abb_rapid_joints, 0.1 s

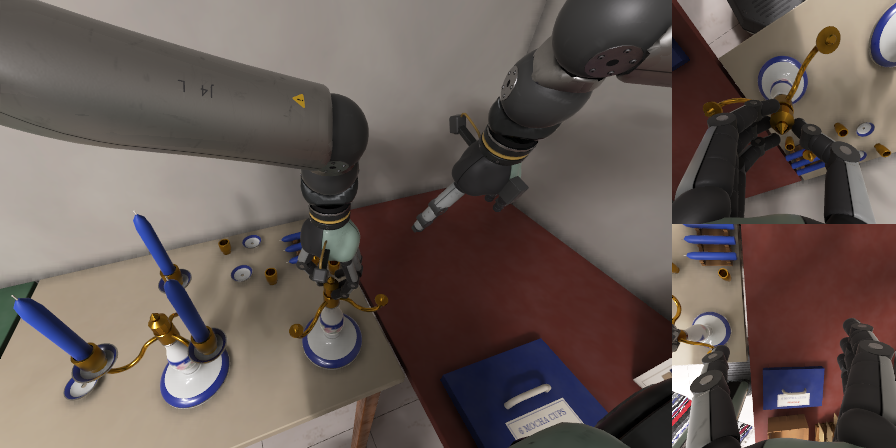R joints 168 62 -139 133 -83 19 -125, 433 -359 310, 33 -10 -94, 6 -99 13, 126, tips 0 -75 145, 23 74 147, 0 74 147, -23 74 147. L joints 130 -12 -115 91 -55 39 74, 443 -131 201, 0 1 -100, 52 85 0, 20, tips 0 17 144, 23 -14 145, 0 -21 147, -23 -10 144. Torso joints 685. Base. Camera 134 -31 619, 71 -25 -66, -34 -94 0
T_ROB_R: MoveAbsJ [168.5,61.7,-138.7,132.9,-83.5,19.1,-125.2], vmax, fine, tool0;
T_ROB_R: g_MoveTo 126.1;
T_ROB_R: Set_thumb [0.0,-75.3,145.1];
T_ROB_R: Set_index [23.0,73.6,146.7];
T_ROB_R: Set_middle [0.0,73.6,146.7];
T_ROB_R: Set_ring [-23.0,73.6,146.7];
T_ROB_L: MoveAbsJ [130.1,-11.9,-115.4,90.7,-54.7,38.9,74.3], vmax, fine, tool0;
T_ROB_L: g_MoveTo 20.1;
T_ROB_L: Set_thumb [0.0,17.0,144.2];
T_ROB_L: Set_index [23.0,-14.0,145.4];
T_ROB_L: Set_middle [0.0,-20.7,147.1];
T_ROB_L: Set_ring [-23.0,-10.2,144.5];
Set_torso [684.7];
Set_base [0.0,0.0,0.0];

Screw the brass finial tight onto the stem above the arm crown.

T_ROB_L: MoveAbsJ [134.1,-13.9,-119.6,91.8,-46.8,41.3,51.2], vmax, fine, tool0;
T_ROB_L: g_MoveTo 5.2;
T_ROB_L: Set_thumb [0.0,4.9,139.9];
T_ROB_L: Set_index [23.0,-9.7,144.3];
T_ROB_L: Set_middle [0.0,-9.0,144.0];
T_ROB_L: Set_ring [-23.0,-9.8,144.7];
Set_base [0.1,0.0,0.0];
